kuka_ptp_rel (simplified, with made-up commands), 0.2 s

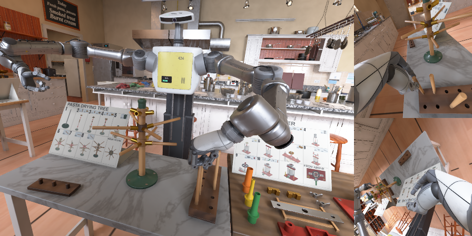R joints 46 93 -54 67 152 -97 52, 485 -552 379, -23 97 -3, 32 4 -95, 13, tips 15 30 134, 17 71 136, 7 47 80, -11 43 71. L joints 65 50 -80 52 -45 69 107, 671 234 187, -26 -6 -96, -23 97 0, 5, tips 16 -34 134, 17 -65 136, 7 -47 80, -11 -44 72. Torso joints 794. Base. Camera 1145 251 471, -94 -20 -27, -23 97 6

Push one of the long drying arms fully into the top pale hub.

R: GRIP(13.0)
L: GRIP(0.0)
L: SET_thumb({thumb_x 0.0, thumb_y -1.2, thumb_z 0.2})
L: SET_index({index_x 0.1, index_y 3.2, index_z 0.3})
